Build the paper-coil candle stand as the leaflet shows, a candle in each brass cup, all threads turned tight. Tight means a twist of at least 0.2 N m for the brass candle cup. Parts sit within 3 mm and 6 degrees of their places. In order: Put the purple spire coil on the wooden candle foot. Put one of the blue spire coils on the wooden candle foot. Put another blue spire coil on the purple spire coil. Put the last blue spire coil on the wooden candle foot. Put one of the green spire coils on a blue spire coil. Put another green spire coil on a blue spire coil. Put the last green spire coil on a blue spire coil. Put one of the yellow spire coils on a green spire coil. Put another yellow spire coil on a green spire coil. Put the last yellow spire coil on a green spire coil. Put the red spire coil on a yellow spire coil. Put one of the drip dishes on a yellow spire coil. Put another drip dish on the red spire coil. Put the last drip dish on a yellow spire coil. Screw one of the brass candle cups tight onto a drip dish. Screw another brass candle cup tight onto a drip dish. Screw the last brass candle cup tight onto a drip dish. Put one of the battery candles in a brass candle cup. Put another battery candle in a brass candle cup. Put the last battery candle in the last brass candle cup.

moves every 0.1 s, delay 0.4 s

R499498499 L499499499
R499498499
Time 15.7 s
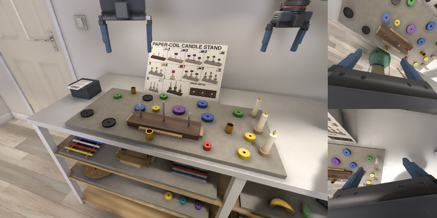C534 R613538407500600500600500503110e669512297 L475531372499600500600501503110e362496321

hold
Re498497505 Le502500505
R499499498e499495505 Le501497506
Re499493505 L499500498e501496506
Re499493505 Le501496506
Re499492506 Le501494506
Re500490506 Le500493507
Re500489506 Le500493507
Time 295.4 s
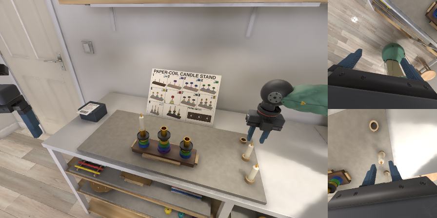C534 R594615364500600500595500468035e688550280 L407570323500600500600500503110e307544252

hold
R500504499
R499512499
R499520499
R500526499
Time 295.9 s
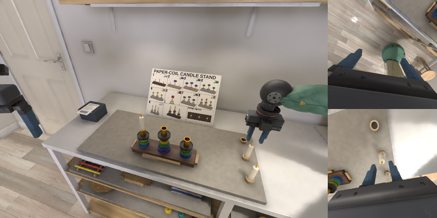C534 R593616363500600500595500468035e688549280 L407570323500600500600500503110e307544252

R500527499
R500523499
R500517499
R500511499
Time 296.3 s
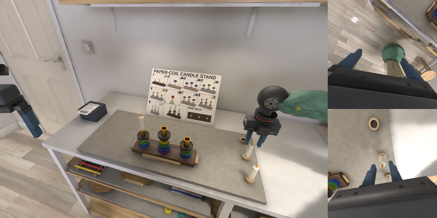C534 R593623363500600500595500468035e687551281 L407570323500600500600500503110e307544252

R500506499
hold
hold
R500499499500500500465
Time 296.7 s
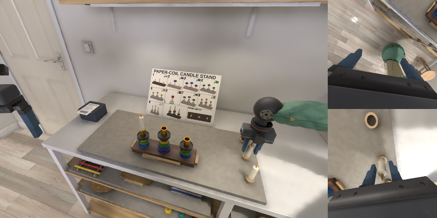C534 R593632363500600500595500468035e687554282 L407570323500600500600500503110e307544252

hold
hold
hold
hold
hold
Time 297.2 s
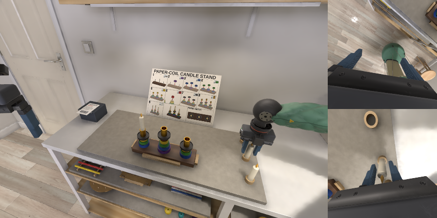C534 R593634363500600500595500468035e687554283 L407570323500600500600500503110e307544252

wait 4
R500498499
hold
hold
hold
R500495500e498494505
R500491500e500495502
R500487499e500496501
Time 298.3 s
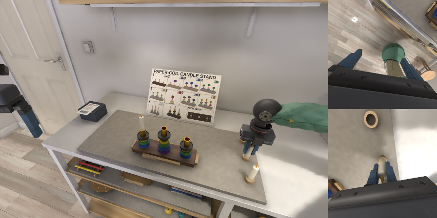C534 R593634363500600500595500468019e687554283 L407570323500600500600500503110e307544252

R500486499
R497480500
R491479499
R477479499
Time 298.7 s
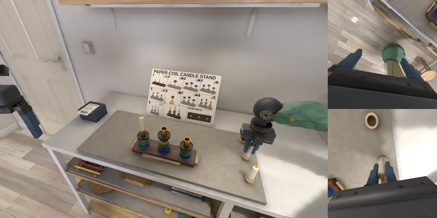C534 R593631364500600500595500468019e687553283 L407570323500600500600500503110e307543252

R463480500
R456480501e480484540
R454481500e479484540
R455481500e476485540
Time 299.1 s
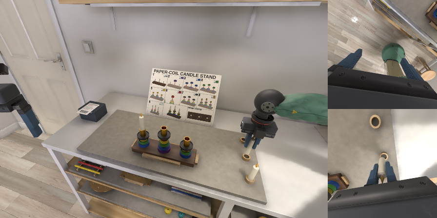C534 R591624364500600500595500468019e687551283 L407569323500600500600500503110e307544252

R456481499e473486540
R456481500e472485539
R455481500e471485538
R455481500500500501500e468485537
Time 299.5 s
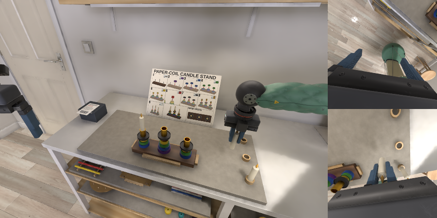C534 R571616364501600500595499468019e679545298 L407570323500600500600500503110e307544252

R455481500e467486536
R455481500e465485535
R456482499e464486533
R462488500e468489528
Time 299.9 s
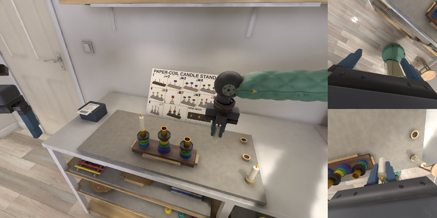C534 R551608365501600500595499468019e668538314 L407570323500600500600500503110e307544252

R470495500
R484504499
R496510499
R502507499
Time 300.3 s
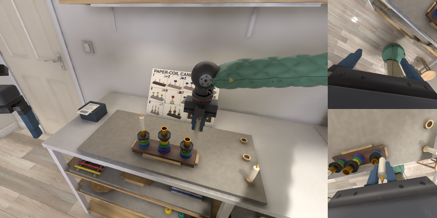C534 R532601365500600500595500468019e654531328 L407570323500600500600500503110e307544252

hold
hold
hold
R500500499
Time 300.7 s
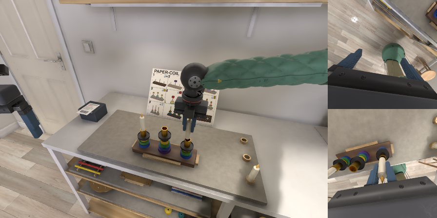C534 R526603365500600500595500468019e647530334 L407570323500600500600500503110e308544252

R501502499
R502503498
R502502498
R501503499
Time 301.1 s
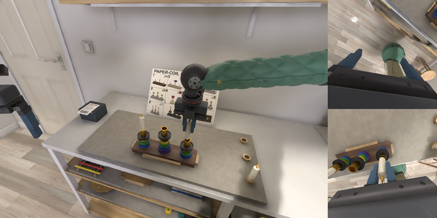C534 R525603365500600500595500468019e647531335 L407570323500600500600500503110e307544252

R500504499
R500503499
hold
hold
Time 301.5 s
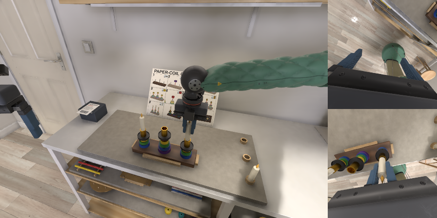C534 R526605365500600500595500468019e647532335 L407570323500600500600500503110e307544252

hold
R501503499
R501506499
R501506499
R500504499500500500517
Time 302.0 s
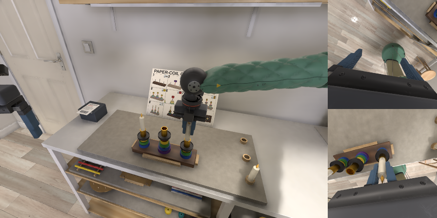C534 R525606365501600500595500468019e646532335 L407570323500600500600500503110e307544252

R500502498
hold
hold
hold
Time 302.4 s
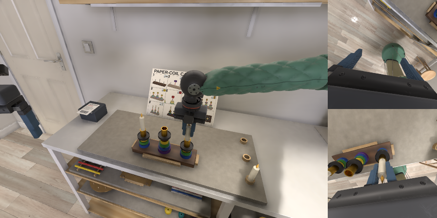C534 R525609365500600500595500468019e647534336 L407570323500600500600500503110e307544252

hold
hold
R502499499
R502499499
R502499499
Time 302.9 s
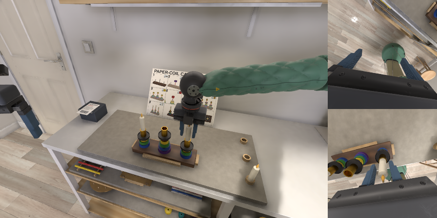C534 R525609365500600500595500468036e646534336 L407570323500600500600500503110e307544252

hold
hold
R501486499
R501472499e498487498
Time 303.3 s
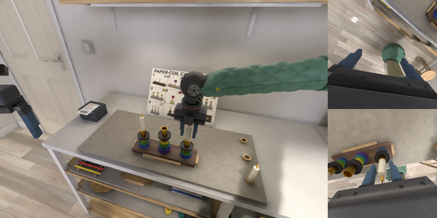C534 R526609365500600500595500468036e647534336 L407570323500600500600500503110e307544252

R502459499e499481495
R503450498e501479493
R510449495e507481488
R518455491e514486483
R532478485e525499476
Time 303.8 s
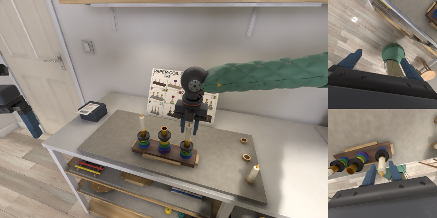C534 R526604365500600500595500468036e647531334 L407570323500600500600500503110e307544252

R542502480e533512471
R545518479e535521469
R544523480e534523468
R543525480e534523465
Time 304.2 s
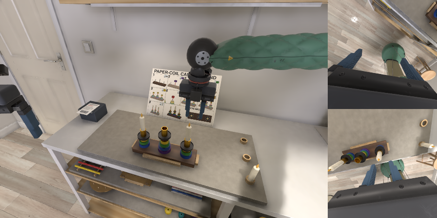C534 R530583363500600500595500468036e651522328 L407570323500600500600500503110e308544252

R543525479
R543525478
R544525478
R544525479
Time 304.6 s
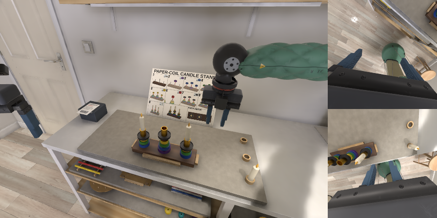C534 R548588355500600500595500468036e667529313 L407570323500600500600500503110e307544252

R543525480e523523453
R539525481e521521454
R532522485e515517462
R520519490
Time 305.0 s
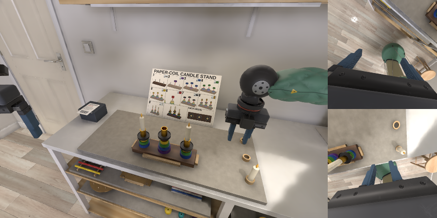C534 R564599347500600500595500468036e681541293 L407570323500600500600500503110e307544252

R506515496
R500509499
hold
hold
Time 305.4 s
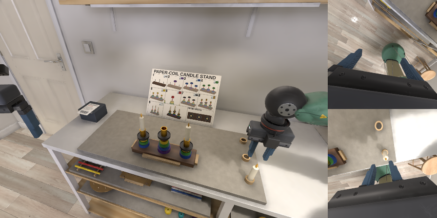C534 R582610339500600500595500468036e690551272 L406570323500600500600500503110e307544252

hold
hold
hold
R499499500
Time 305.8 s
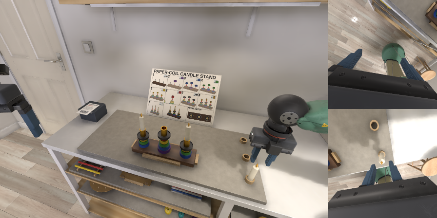C534 R585616337500600500595500468036e691552270 L407570324500600500600500503110e307544253

R498499500
hold
hold
hold
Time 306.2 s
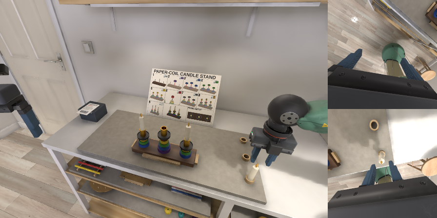C534 R585615337500600500595500468036e691552270 L407570324500600500600500503110e307544253

R500507499
R500517499
R501525499
R501528500
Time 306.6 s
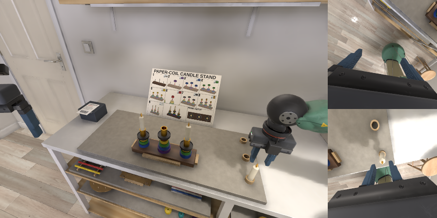C534 R584615338500600500595500468036e691552271 L407570324500600500600500503110e307544252

R500525499
R500520499
R500514499
R500508499
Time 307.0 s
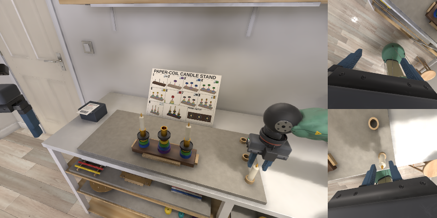C534 R585624338500600500595500468036e691554272 L407570324500600500600500503110e307544253

R500504499
hold
hold
R500498499500500500464
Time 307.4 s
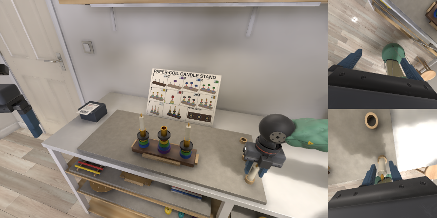C534 R584633338500600500595500468036e690556273 L407570324500600500600500503110e307544252

hold
hold
hold
hold
hold
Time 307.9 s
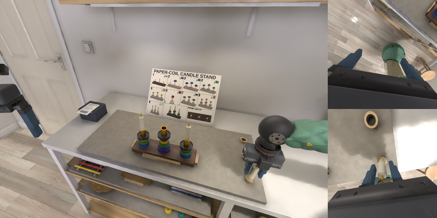C534 R584633338500600500595500468036e690557273 L407570324500600500600500503110e307544252

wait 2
R500496499
R500492499
R500488499
R500485499
R499480499e500492502
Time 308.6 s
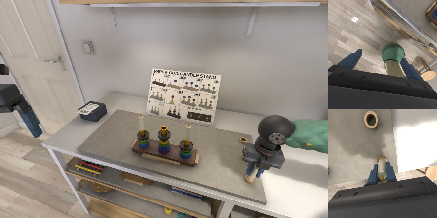C534 R584633338500600500595500468019e690556273 L407570324500600500600500503110e307544252

R496474501
R488467504
R479462508
R470463512e485478539
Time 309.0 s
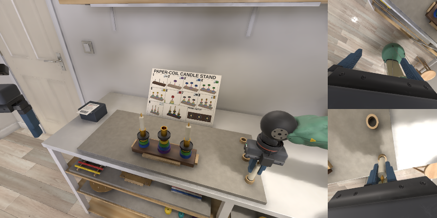C534 R584629338500600500595500468019e691556272 L407570324500600500600500503110e307544252

R465467515e479475546
R462468516e476476548
R462469515e475475545
R461470515
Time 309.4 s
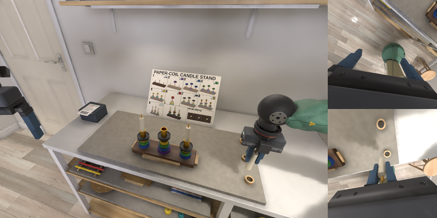C534 R578615341500600500595500468019e688552278 L406571324500600500600500503110e306544252

R462471515
R463471515
R462470515e467477537
R462471515e465476535
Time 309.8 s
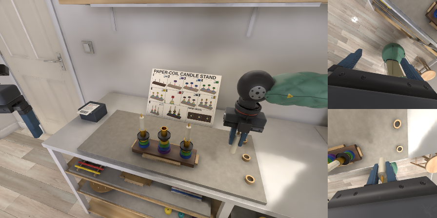C534 R561600348501600500595499468019e679540297 L407570323500600500600500503110e307544252

R462472516e465478533
R461473516e464481532
R461475516e462483531
R460478517e461484530
